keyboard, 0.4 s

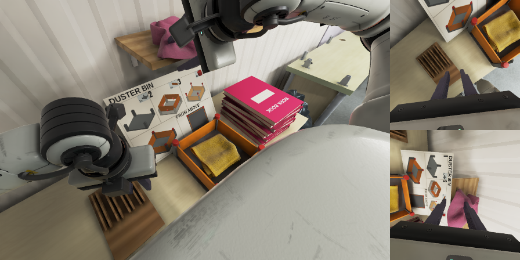R -41 164 401, -46 56 69, -31 -83 47, 56. L -141 390 161, -3 99 16, 98 0 20, 34. Base. Head -40 48. Camera 577, 0 74 67, 100 0 0

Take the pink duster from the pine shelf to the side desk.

R> a4 r16 w5
